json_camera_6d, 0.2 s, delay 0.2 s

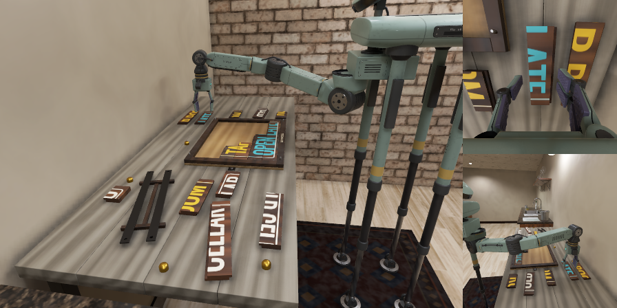R -138 -233 1501, 4 91 42, -98 -4 18, 64. Base. Camera 479, -4 -90 -42
{"arm": {"position": [-0.138, -0.233, 1.501], "rotation": [-0.177, 0.421, -0.890, -0.983, -0.036, 0.178], "gripper": 0.064}, "base": [0.000, 0.000, 0.000]}

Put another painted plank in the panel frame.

{"arm": {"position": [-0.138, -0.228, 1.504], "rotation": [-0.177, 0.423, -0.889, -0.983, -0.040, 0.177], "gripper": 0.064}, "base": [0.000, 0.000, 0.000]}
